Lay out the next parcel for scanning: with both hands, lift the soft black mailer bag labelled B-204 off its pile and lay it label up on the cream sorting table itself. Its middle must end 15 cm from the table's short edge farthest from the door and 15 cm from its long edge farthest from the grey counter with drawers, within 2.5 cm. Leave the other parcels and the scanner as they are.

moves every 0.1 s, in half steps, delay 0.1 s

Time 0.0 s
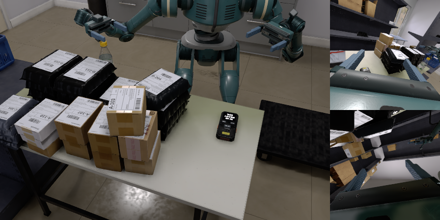C539 R449630533576507435565499576110e447667618 L588626506418507443442490581110e661678580

hold
R502502501499500502500 L497502501499500497500
R502502504498500508500 L493504500498502496500
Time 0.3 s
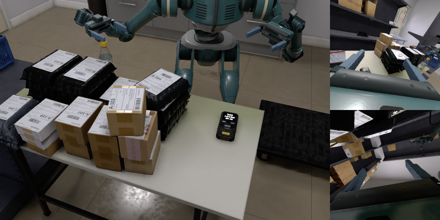C539 R449630533576507435565499576110e447667618 L588627506418508443442491581110e661678580

R506506506495498516500 L484506500495504492500
R508508507492496521500 L475510499494506487500
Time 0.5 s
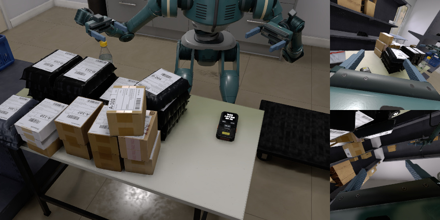C539 R449631534576510435565504576110e447667618 L586627506418508444443494582110e661677579

R508510510491496527500 L468516499491508480500
R511512513491496532500 L461518500487510478500
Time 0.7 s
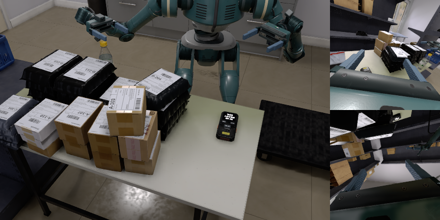C539 R450632535575516436562515577110e447667619 L582629506417513446446502584110e662676576

R511514513490496533500 L458520501488512477500
R511514513487496534500 L456520499487512476500
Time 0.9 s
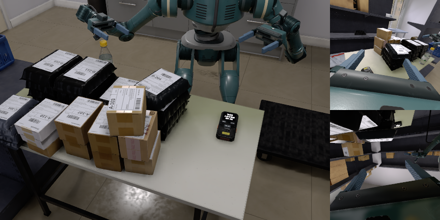C539 R451633536574521436560523577110e447667619 L579631506416517449449509586110e662675572

R511512513488496535500 L456520499487512476500
R511512513488496535500 L455520501487512476500
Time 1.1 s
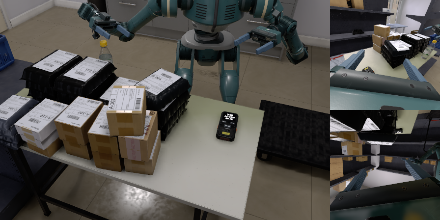C539 R453635538572528436555534576110e447667620 L574633506415522451454517587110e662673567

R509512512488496535500 L458520501488512474500
R509514512488496535500 L458520501488512474500
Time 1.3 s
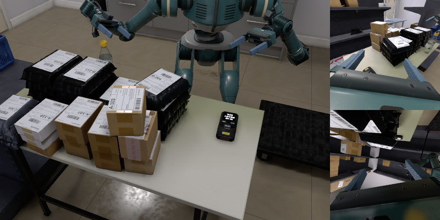C539 R454636539569534436549545575110e448668620 L569635506416527454460526588110e661672562

R509512512490496533500 L456522499487512476500
R510512511488496532500 L456522499487512476500
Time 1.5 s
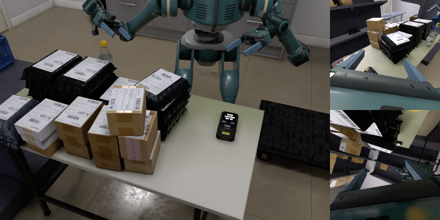C539 R455637541565540435542553574110e448668621 L565637506417533456467533588110e658671557

R510512511487496534500 L456520499487512476500
R509512512488496535500 L456520499488510477500
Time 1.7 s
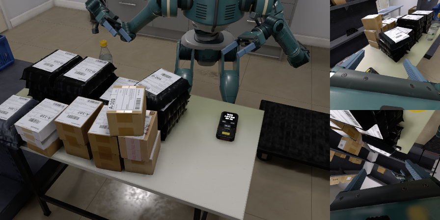C539 R456639542560544434533562571110e450669622 L560639506418538458474540588110e656669552

R509510512488496535500 L455520501488510474500
R509510512490496533500 L455520501488512474500
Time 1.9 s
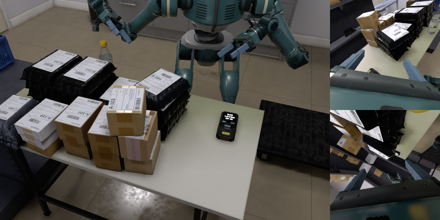C539 R457640543555549433524568569110e451670622 L555642506420544459481547586110e652668547

R510512511490496533500 L455520501487512476500
R509512508488496535500 L455520501488512477500
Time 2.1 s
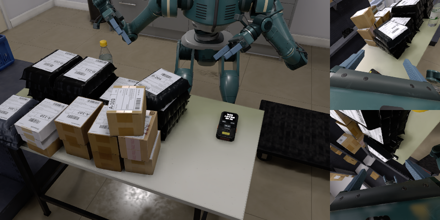C539 R458641544550553431514573567110e452671623 L550644506423549460489552585110e648666542

R511512502488496535500 L453520500487512476500
R513514494488496532500 L453520500487512476500
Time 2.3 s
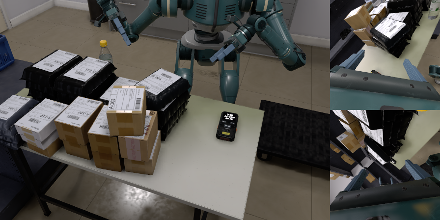C539 R459643544542556429501578562110e454672624 L544646506426555461500558581110e644664538

R516516481488496532500 L453520500487512476500
R518518466489498531500 L453518500488512474500
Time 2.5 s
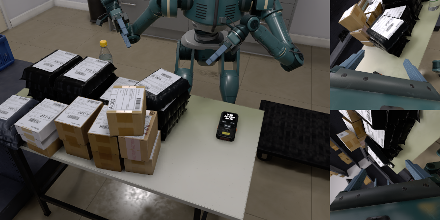C539 R460644543538557427493580560110e455673624 L541648506429558461507561579110e639662534

R521520449491498532500 L452518499488512474500
R523524434491496532500 L453518500488512477500
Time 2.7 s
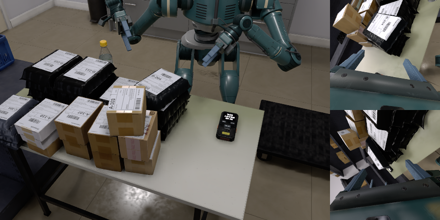C539 R462646538532559426484581557110e455673623 L535650506433563461516563576110e633659530

R526526420489496531500 L453520500488512477500
R528528410489496531500 L453520500487512476500
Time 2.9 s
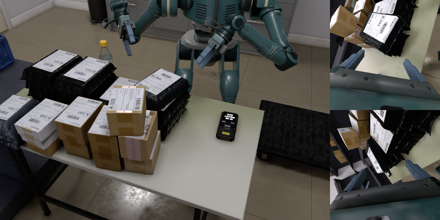C539 R465649529527559424473580553110e454673621 L530652506437567461525565572110e628657527

R529530403489498531500 L452518499487510476500e442478480
R530530399490498529500 L453518500488510477500e442478484
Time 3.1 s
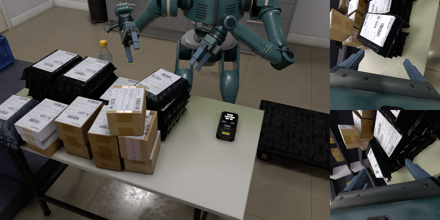C539 R468653519521559422464579550110e450671617 L525654505442571460534566568110e622654525

R529528403489498526500 L458516501489510479500e450478486
R527526411490498524500 L463512499490510482500e458478489
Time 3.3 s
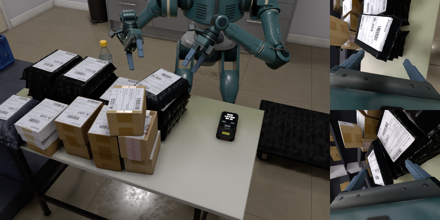C539 R472656509516558420456577547110e447669610 L521656505446574459541565563110e616652523

R521520429492498521500 L472510500492508486500
R514514450495498513500 L482506499494504490500
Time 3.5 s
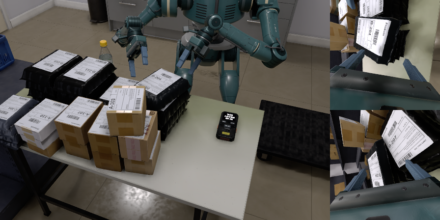C539 R474658501512557418449574544110e446669604 L517657505449575458547565560110e613650522

R508508470498500508500 L491504499497502493500
hold
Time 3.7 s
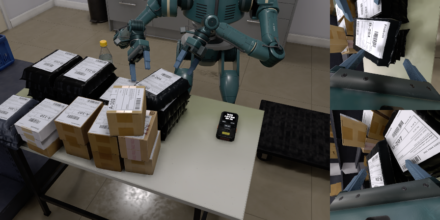C539 R475659497510556418446573543110e446669601 L516658505451576458549564559110e611649522

L499500502
hold
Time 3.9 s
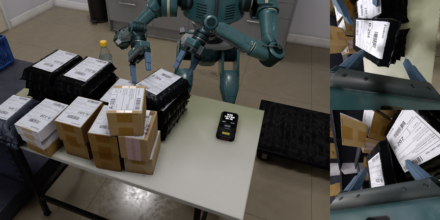C539 R475659497510556418446573543110e446669600 L516658505451576458549564559110e611649522

hold
hold
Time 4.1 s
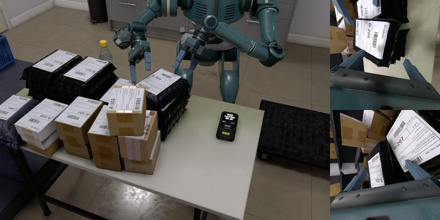C539 R475659497510556418447573543110e446669601 L516658505451576458549564559110e611649522

R500502496500500500460 L498502499500500500460
R504514477500500500460 L488518488500500500460
R507524457500498500460 L478534478500500500460
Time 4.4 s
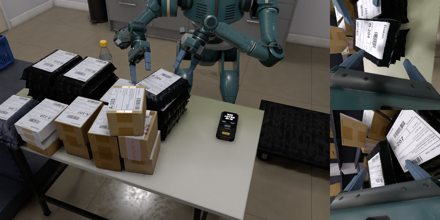C539 R475659497510556418446573543106e446669599 L516658505451576458549564559106e610649522

R508528451500498500460 L476542474500500500460
R508526456500500500460 L477536477500500500460
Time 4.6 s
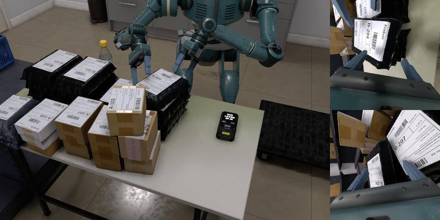C539 R476662491510556418446573543088e447670595 L513662502451576458549564559088e609650523

R515518467498500499460 L478522478500500500460
R519512476500500500460 L480510479499500502460
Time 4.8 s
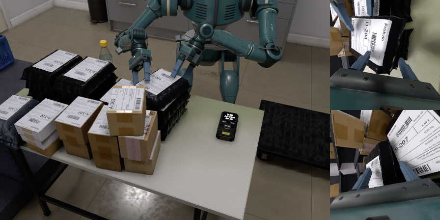C539 R477665487510556418446573543070e449671593 L511666500451576458550564559070e608651523

R519506483500500500460 L485502482499500502460
R516504489500500500460 L490500485500500500490
